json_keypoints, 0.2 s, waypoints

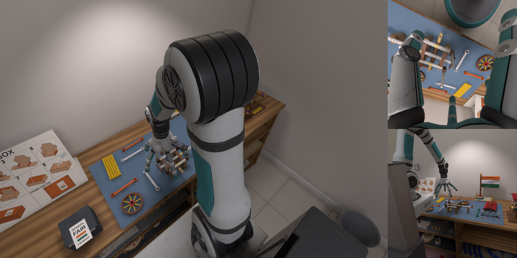R 431 -62 209, 1 3 -100, 49 87 3, 158, tips 0 -90 147, 111 -36 130, 53 73 146, -53 73 147, -111 -36 130. Base. Camera 2 135 887, 51 -43 -74, -65 -76 0
{"arm": {"points": [429.2, -65.3, 328.7, 386.7, -139.2, 206.0, 474.3, 15.7, 211.6], "thumb": [0.0, -90.4, 146.5], "index": [111.2, -36.2, 130.3], "middle": [52.6, 72.8, 146.3], "ring": [-52.8, 72.6, 146.5], "little": [-111.3, -36.0, 130.3]}, "base": [0.0, 0.0, 0.000]}

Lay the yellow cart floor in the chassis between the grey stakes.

{"arm": {"points": [430.9, -64.0, 338.0, 388.3, -137.9, 215.2, 476.0, 17.1, 220.9], "index": [112.6, -36.6, 129.0], "middle": [52.8, 73.2, 146.1], "ring": [-52.7, 73.1, 146.3], "little": [-112.6, -36.6, 128.9]}}
